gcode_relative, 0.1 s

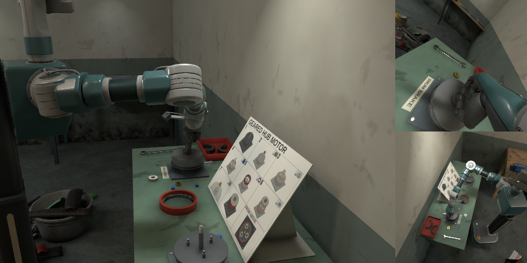R 543 -11 91, 0 0 -100, 36 93 0, 5, tips 18 33 106, 18 61 107, 7 45 63, -10 42 56, -22 41 51. Base. Camera -41 -1104 585, 47 82 -32, 87 -50 1

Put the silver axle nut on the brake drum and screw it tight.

G91 G1 X0.0 Y0.0 Z0.0 A0.1 B0.0 C-4.4 S0.0
